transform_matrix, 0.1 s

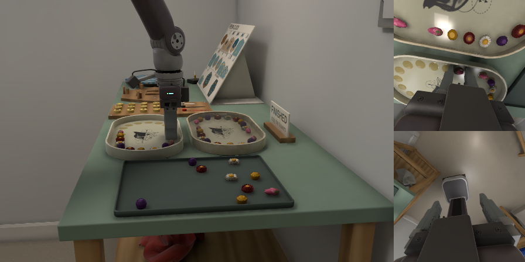R 333 -106 234, 0 0 -100, 0 -100 0, 94. L 227 615 22, 0 0 -100, 55 -84 0, 29. Base. Camera 708 -193 304, -43 86 -28, 89 45 -1
right matrix: 1.000 0.000 -0.002 0.333 0.000 -1.000 -0.001 -0.106 -0.002 0.001 -1.000 0.234; gripper: 0.094
left matrix: 0.838 0.546 0.005 0.227 0.546 -0.838 0.004 0.615 0.006 -0.001 -1.000 0.022; gripper: 0.029
base: 0.000 0.000 0.000

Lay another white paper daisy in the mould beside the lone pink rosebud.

right matrix: 1.000 0.000 -0.001 0.333 0.000 -1.000 0.000 -0.106 -0.001 0.000 -1.000 0.234
left matrix: 0.838 0.546 0.005 0.226 0.546 -0.838 0.004 0.614 0.006 -0.001 -1.000 0.032; gripper: 0.038
